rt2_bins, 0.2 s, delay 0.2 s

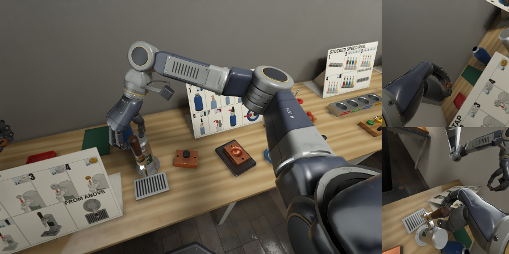R 450 53 319, 0 -1 -100, -51 86 -1, 38, tips 15 20 125, 24 73 125, 7 73 125, -10 40 66, -21 39 59. L 493 363 378, 32 12 -94, -89 39 -25, 14, tips 15 -31 125, 24 -60 125, 6 -60 126, -10 -43 56, -22 -42 51. Base. Head -17 49. Camera 109 -22 725, 63 -20 -75, -30 -95 0

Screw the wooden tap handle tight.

0 128 128 129 128 128 165 188 128 129 128 129 127 128 128 127 128 128 128 128 128 128 128 128 128 128 128 128 128 254 128 128 128 128 128 128 128 128 128 128 128 128 128 128 128 128 128 128 128 128
